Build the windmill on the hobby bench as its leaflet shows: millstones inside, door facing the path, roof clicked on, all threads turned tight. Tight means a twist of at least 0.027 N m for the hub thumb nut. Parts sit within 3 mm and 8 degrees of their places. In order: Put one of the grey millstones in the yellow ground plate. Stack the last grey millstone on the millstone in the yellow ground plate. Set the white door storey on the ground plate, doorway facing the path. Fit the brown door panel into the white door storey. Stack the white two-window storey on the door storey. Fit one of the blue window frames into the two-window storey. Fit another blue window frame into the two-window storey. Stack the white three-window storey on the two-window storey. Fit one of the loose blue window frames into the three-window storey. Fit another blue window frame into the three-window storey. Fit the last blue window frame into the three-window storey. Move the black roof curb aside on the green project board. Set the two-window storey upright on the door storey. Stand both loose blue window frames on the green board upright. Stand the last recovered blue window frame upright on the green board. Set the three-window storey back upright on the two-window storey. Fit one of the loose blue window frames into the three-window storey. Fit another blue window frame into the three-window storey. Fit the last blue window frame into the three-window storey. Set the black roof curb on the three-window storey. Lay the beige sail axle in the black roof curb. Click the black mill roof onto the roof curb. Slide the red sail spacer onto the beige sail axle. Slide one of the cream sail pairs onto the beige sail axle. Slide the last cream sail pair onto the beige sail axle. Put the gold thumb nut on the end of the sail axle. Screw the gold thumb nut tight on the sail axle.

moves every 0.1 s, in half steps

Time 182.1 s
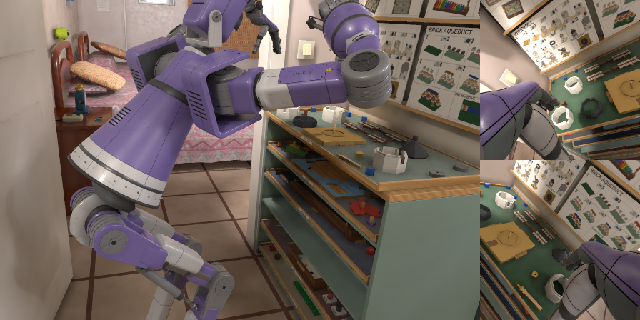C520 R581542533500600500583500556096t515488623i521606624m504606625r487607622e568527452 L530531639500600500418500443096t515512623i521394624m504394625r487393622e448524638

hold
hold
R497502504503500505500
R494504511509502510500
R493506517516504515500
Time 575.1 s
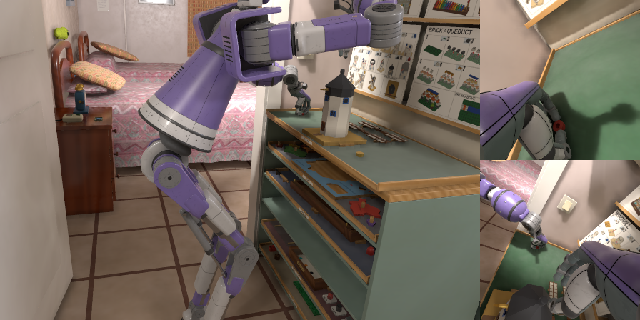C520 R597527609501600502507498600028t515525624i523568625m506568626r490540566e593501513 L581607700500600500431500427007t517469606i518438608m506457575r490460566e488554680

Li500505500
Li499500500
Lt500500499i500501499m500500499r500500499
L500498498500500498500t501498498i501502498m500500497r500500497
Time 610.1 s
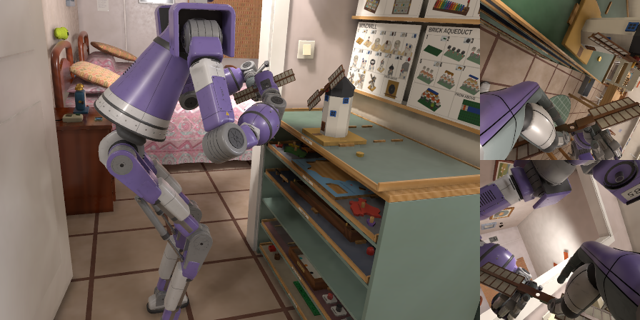C520 R528559614519521596458413527017t515524625i515568625m506543574r490540566e495581499 L524566630489476404460412526002t516465624i516441625m507455563r490457555e450585670

R502500500
hold
hold
hold
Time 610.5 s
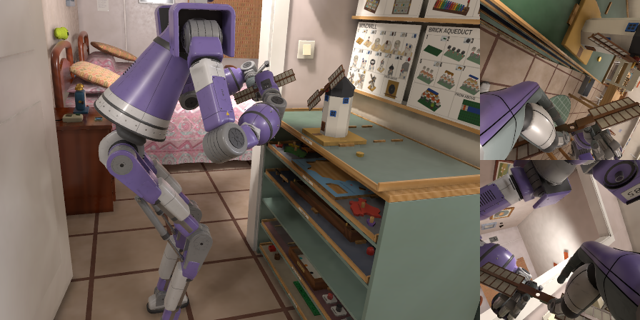C520 R528559614519521596458413527017t515524625i515568625m506543574r490540566e496581499 L524566630489476404460412526002t516465624i516441625m507455563r490457555e450585670

R507506519497498506500
R512512536496494512500
R513512543496496510500
R508510540
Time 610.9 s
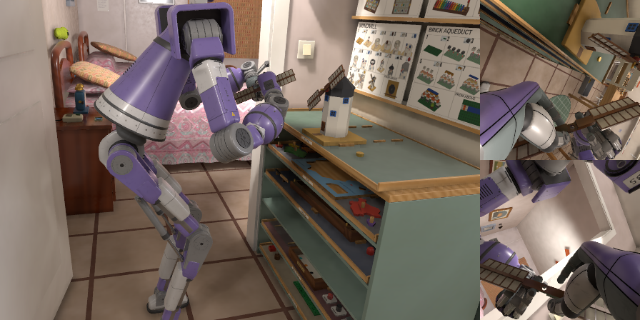C520 R531561621515524596462412528017t515524625i515568625m506543574r490540566e500582504 L524566630489476404460412526002t516465624i516441625m507455563r490457555e450585670

R502506523 L500500500
R501502508
hold
hold
Rt500506500i500496500
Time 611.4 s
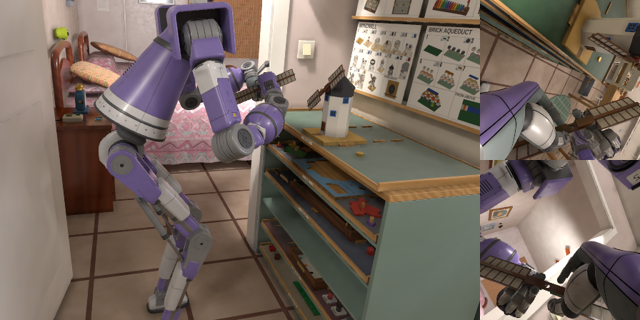C520 R531561623516524596462412528017t515524625i515568625m506543574r490540566e501583507 L524566630489476404460412526002t516465624i516441625m507455563r490457555e451585670

hold
Rt500506500i500496500
Rt500505500i500495500
Rt500505500 Lt500491497
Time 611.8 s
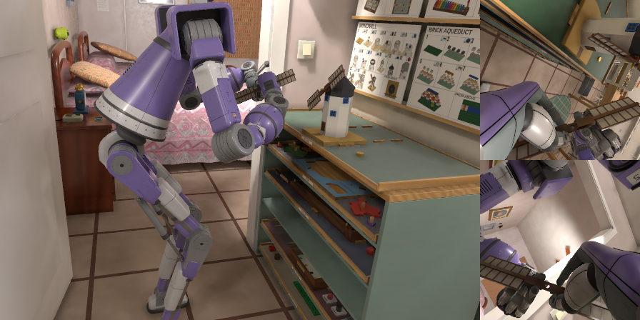C520 R531561623516524596462412528007t515532625i515563625m506543574r490540566e501583507 L524566630489476404460412526002t516465624i516441625m507455563r490457555e451585670

Rt500505500i501495500
Rt500505500i501495500
Rt500502500i500499500
Rt500505498i500496498
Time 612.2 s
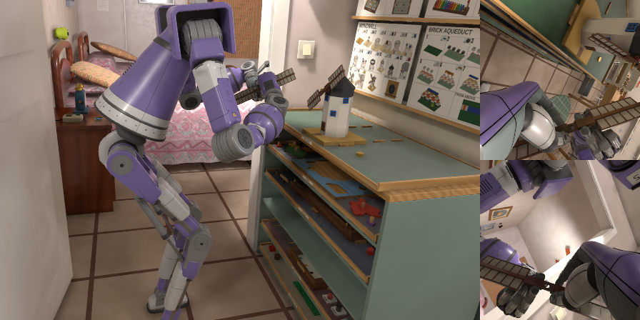C520 R531561623516524596462412528003t515534625i516561626m506543574r490540566e501583507 L524566630489476404460412526002t515465624i516441625m507455563r490457555e451585670

Rt501509497i501491497m500500497r500500497
Rt501510496i502490496
Rt501510497i502490497m500500497r500500497
Rm500500497r500500497
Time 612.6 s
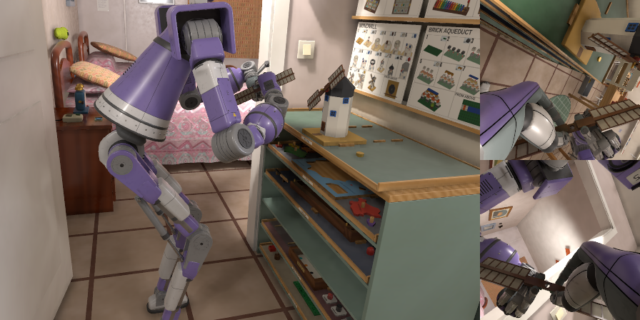C520 R531561623516524596462412528001t515535624i516560625m506544571r490540563e501583507 L524566630489476404460412526002t515465624i516441625m507455563r490457555e451585670

Rm500500497
Rm500500497r500500497
L500500500498500500500t501496499i501505499
Rm500500497r500501497 Lt501500500i500501500
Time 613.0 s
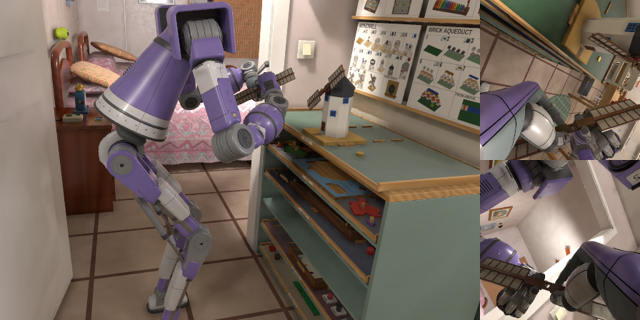C520 R531561623516524596462412528001t515536624i516560625m506544568r490540559e501583507 L524566630489475404460412527002t515465624i516440625m507455563r490457555e450585669

Lt500501500i500499500
Lt500502500i500499500
Rm500500497r500501498 Lt500502500i500498500
Lt500503500i500497500
